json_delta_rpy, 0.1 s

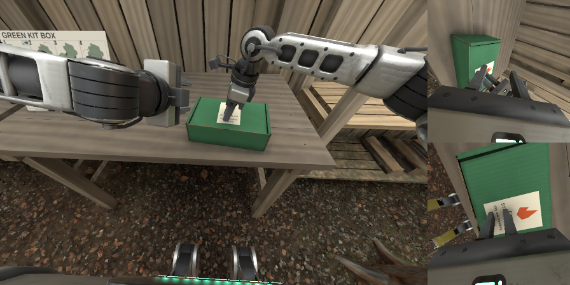R 500 -24 917, 6 25 -97, 99 -13 3, 20. L 440 89 1016, 83 -21 -51, 51 -8 86, 50. Base. Head 3 48. Camera 118 3 1208, 66 3 -75, 4 -100 0

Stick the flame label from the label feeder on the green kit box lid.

{"right": {"position": {"x": -0.5, "y": -7.9, "z": 22.3}, "rotation": {"roll": 0.6, "pitch": -0.1, "yaw": 0.0}, "grip": 0.43}}
